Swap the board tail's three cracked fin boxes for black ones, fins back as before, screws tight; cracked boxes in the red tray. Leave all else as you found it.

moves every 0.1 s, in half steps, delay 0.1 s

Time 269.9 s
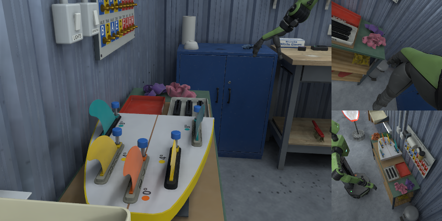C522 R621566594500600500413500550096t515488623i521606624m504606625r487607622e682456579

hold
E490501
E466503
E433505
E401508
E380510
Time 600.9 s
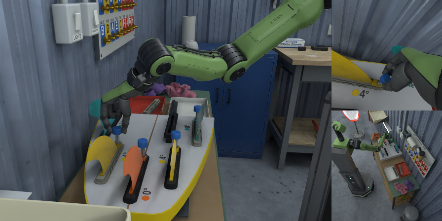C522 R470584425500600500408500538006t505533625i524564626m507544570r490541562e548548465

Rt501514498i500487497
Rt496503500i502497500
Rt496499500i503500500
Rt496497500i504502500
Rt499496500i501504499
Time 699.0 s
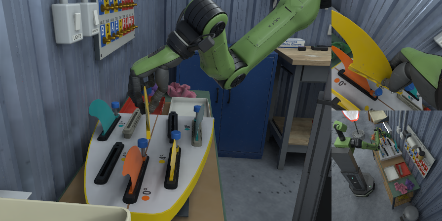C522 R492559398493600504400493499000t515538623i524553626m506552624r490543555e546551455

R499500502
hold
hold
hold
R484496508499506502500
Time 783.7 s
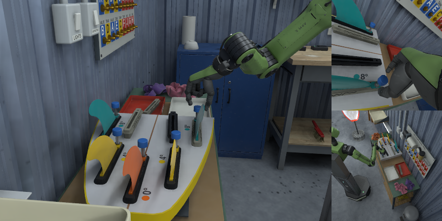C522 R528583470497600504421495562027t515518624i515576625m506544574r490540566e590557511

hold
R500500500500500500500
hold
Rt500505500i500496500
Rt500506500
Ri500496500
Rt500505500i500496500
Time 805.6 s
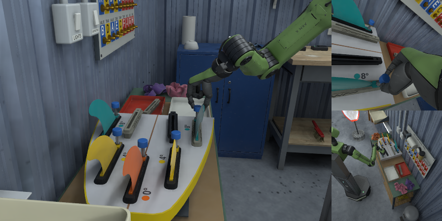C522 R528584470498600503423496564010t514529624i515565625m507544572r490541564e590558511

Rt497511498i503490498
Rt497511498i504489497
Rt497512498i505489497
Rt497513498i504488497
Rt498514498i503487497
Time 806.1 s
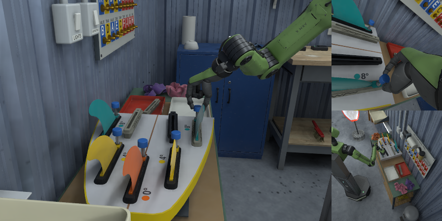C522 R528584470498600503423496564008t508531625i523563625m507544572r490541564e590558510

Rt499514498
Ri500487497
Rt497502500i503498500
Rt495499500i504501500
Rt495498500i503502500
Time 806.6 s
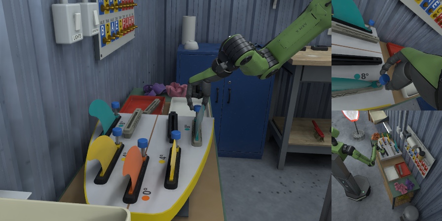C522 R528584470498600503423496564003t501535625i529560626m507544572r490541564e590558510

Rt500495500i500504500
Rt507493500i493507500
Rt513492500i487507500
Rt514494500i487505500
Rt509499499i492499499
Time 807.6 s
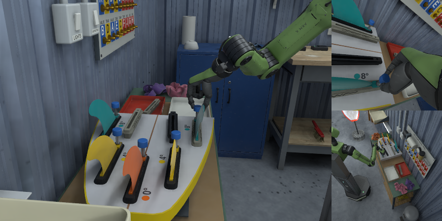C522 R528584470498600503423496564010t514529625i515565625m507544572r490541564e590558511

Rt497511497i504489497
Rt496512498i504489497
Rt496513498i504488497
Rt497514498i504488497
Rt498514498i503487497
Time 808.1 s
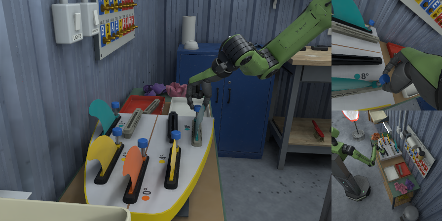C522 R528584470498600503423496564008t507531625i522563625m507544572r490541564e590558510

Rt500513498i501487497
Rt497503500i503497500
Rt496500500i503500500
Rt495498500i504502500
Rt498497500i502503500
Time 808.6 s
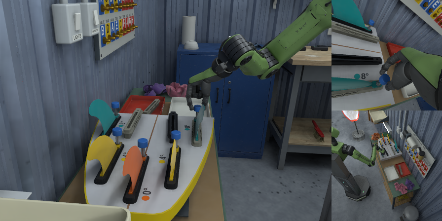C522 R528584470498600503423496564003t500534625i530561626m507544572r490541564e590558510

Rt504494500i496506500
Rt511492500i489507500
Rt514493500i486506500
Rt511497499i489502499
Rt507504499i495496499
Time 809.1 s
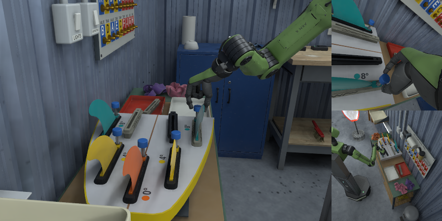C522 R528584470498600503423496564016t511526625i519569626m507544572r490541564e590558511

Rt503510498i499490498
Rt502512498i501488498
Rt498511498i501489498
Ri502490498
Rt497511497i503489497
Rt497512498i505489497
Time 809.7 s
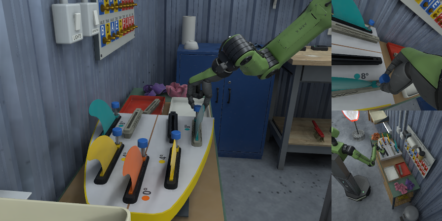C522 R528584470498600503423496564010t513529625i516565625m507544572r490541564e590558510

Rt496512498i505488497
Rt496513498i504488497
Rt498514498i503487497
Rt499514498i501487497
hold
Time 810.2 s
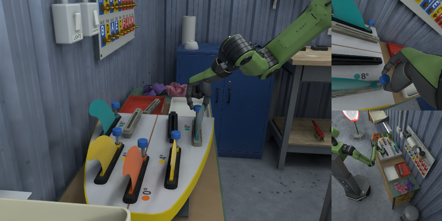C522 R528584470497600503423496564006t505533625i525562625m507544572r490541564e590558510

Rt503508500i499492498
Rt499502500i501497499
Rt495498500i504501500
Rt496497499i503503499
Rt502494500i498506500
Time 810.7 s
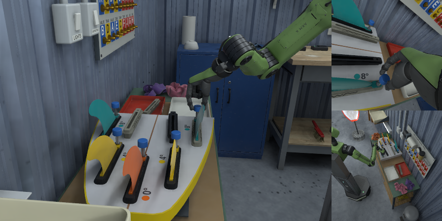C522 R528584470498600503423496564004t499534625i531560625m507544572r490541564e590558511

Rt510492500i491508500
Rt514492500i486507500
Rt499500500i501500500
Rt500501500i500500501m500500501
Rt506498499i495501500m500499502r500499501
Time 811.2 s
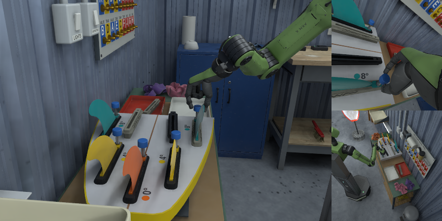C522 R528584470498600503423496564016t509526625i522569625m507544572r490541564e590558511

Rr500499502
hold
Rt502506500i497496500
Rt500505500i498496500
Rt500505500i499495500
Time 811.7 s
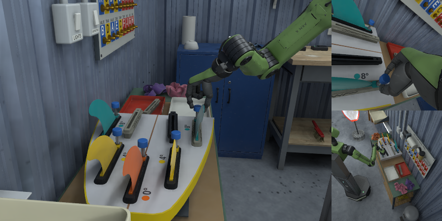C522 R528584470498600503423496564015t515526624i516569625m507543574r490540566e590558511

Rt500499500i500494500
Rt500501500i500498500
Rt501506498i501494498m500500499r500500499
Rt501510497i501492497m500500497r500500497
hold
Rt501510498i501492498m500500497r500500497
Rt501509498m500500497r500500497
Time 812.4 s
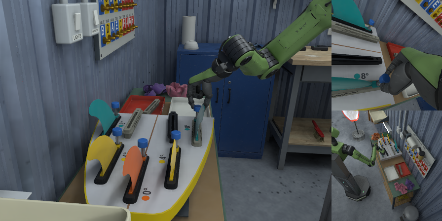C522 R528584470498600503423496564010t515529624i515565625m507543571r490541563e590558511

Rm500500497r500500497
hold
Rm500500497r500500497
hold
Rm500500497r500501497
hold
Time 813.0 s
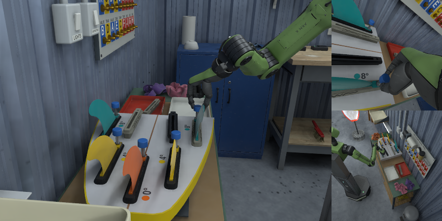C522 R528584470498600503423496564010t515529624i515565625m507544566r490541559e590558511

Rm500501498
Rr500501499
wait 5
Rt501507498i501493498m500500501r500500501
Rt500497500i500503500m500500502r500499502
Rt500495500i500505500m500500503
Rr500499502
Rm500500502r500500502
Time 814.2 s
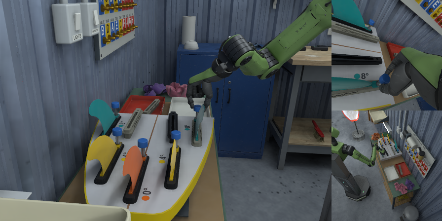C522 R528584470498600503423496564016t515525624i515568625m507544566r490541558e590558511

Rm500500502r500500502
Rr500500502
Rt500504500i500496500m500500502
Rt501509499i501491499
Rt501513498i502487498r500500501
Rt498511498i501488498
Ri502489498m500500501
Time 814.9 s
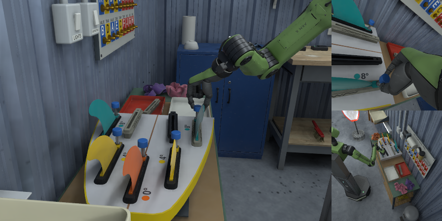C522 R528584470498600503423496564011t515529624i516565625m507544569r490541561e590558511

Rt497511498i503489497
Rt496511498i504489497
Rt496512497i504488496
Rt496513497i504488496
Rt497514498i503487497r500500501
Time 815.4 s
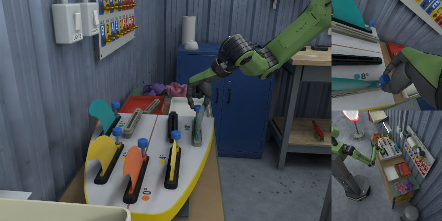C522 R528584470497600503423496564009t510530624i520564626m507544570r490541562e590558510

Rt498514498i502487497
Rt500514498i501487497
Rt496503500i503497500
Rt496500500i504500500
Rt496498500i504502500
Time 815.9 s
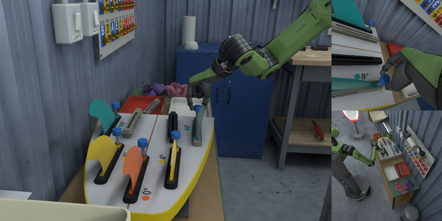C522 R528584470497600503423496564002t502535624i528560626m507544570r490541563e590558510

Rt499496500i501503499
Rt505493500i494506500
Rt512492500i488507500
Rt514493500i486506500
Rt510498499i490501499
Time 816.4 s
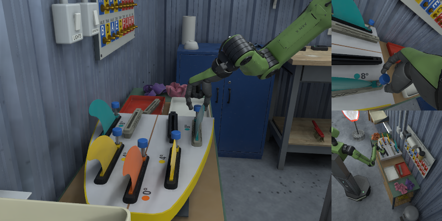C522 R528584470498600503423496564012t505528625i525567626m507544570r490541563e590558511

Rt505505499i496494499
Rt502511498i500489498
Rt501512498i501488498
Rt499511498i502489498
Rt498510498
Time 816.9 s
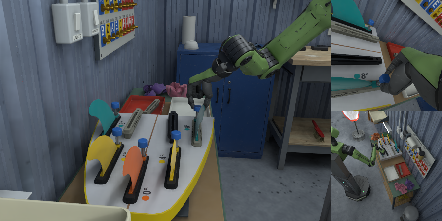C522 R528584470498600503423496564011t514529624i515565625m507544570r490541563e590558511

Rt497511497i504489497
Rt496512498i504489497
Rt496513498i505488497
Rt497513498i504487497
Rt498514498i503487497
